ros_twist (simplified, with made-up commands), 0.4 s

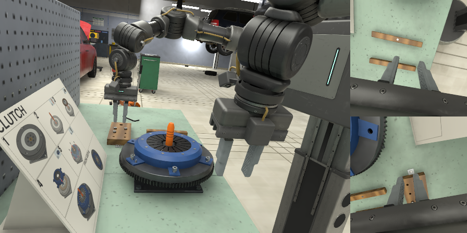R 616 -315 125, 1 0 -100, 97 -26 0, 20. L 526 216 212, -4 -17 -98, -97 25 -1, 40. Base. Camera 789 509 406, -41 -86 -29, -91 39 12

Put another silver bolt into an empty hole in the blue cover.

right_twist: {linear: {x: -0.007, y: -0.205, z: -0.043}, angular: {x: 0.00, y: 0.00, z: 0.00}}
right_gripper: {position: 0.020}
left_twist: {linear: {x: 0.000, y: 0.000, z: 0.000}, angular: {x: 0.00, y: 0.00, z: 0.00}}
left_gripper: {position: 0.040}
cmd_vel: {linear: {x: 0.000, y: 0.000}, angular: {z: 0.000}}
